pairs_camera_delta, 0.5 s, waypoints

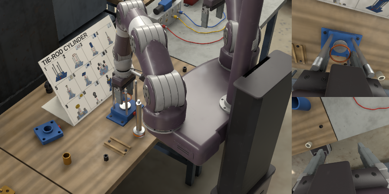R 289 -339 1958, 0 74 67, 69 -48 53, 94. L -87 -3 1826, 0 74 67, 58 -55 60, 58. Base. Camera 1321, 0 -74 -67

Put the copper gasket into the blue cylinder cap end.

R: position x=+0 y=+0 z=+0 | L: position x=+0 y=+26 z=+23 rotation rx=-0.1 ry=-0.1 rz=+0.6 grip=-3 | base forward=+0 left=+0 turn_left=+0.0
